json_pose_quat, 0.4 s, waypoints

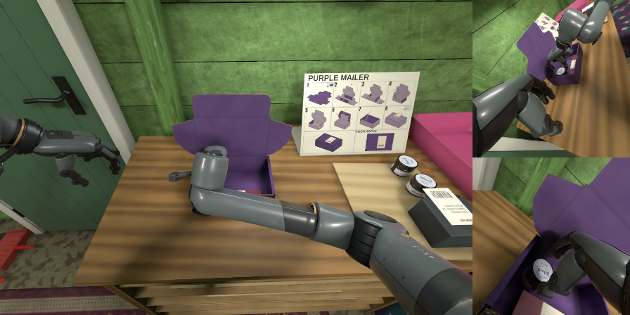R 575 73 79, 21 -1 -98, 98 1 21, 67, tips 17 5 124, 27 88 125, 6 88 125, -13 40 66. L 451 322 206, 1 -1 -100, -64 77 -1, 48, tips 16 -14 123, 27 -79 124, 6 -79 125, -13 -40 67. Base. Head 0 45. Camera 132 0 581, 71 0 -71, 0 -100 0
{"right": {"position": [0.575, 0.073, 0.079], "rotation": [0.079, 0.700, 0.706, 0.071], "gripper": 0.067, "thumb": [0.017, 0.005, 0.124], "index": [0.027, 0.088, 0.125], "middle": [0.006, 0.088, 0.125], "ring": [-0.013, 0.040, 0.066]}, "left": {"position": [0.451, 0.322, 0.206], "rotation": [0.002, -0.343, 0.939, -0.006], "gripper": 0.048, "thumb": [0.016, -0.014, 0.123], "index": [0.027, -0.079, 0.124], "middle": [0.006, -0.079, 0.125], "ring": [-0.013, -0.040, 0.067]}, "base": [0.000, 0.000, 0.000], "head": [0.001, 0.785]}

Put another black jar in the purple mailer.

{"right": {"position": [0.568, -0.001, 0.126], "thumb": [0.016, 0.004, 0.124]}, "base": [0.001, 0.000, 0.000], "head": [0.007, 0.780]}
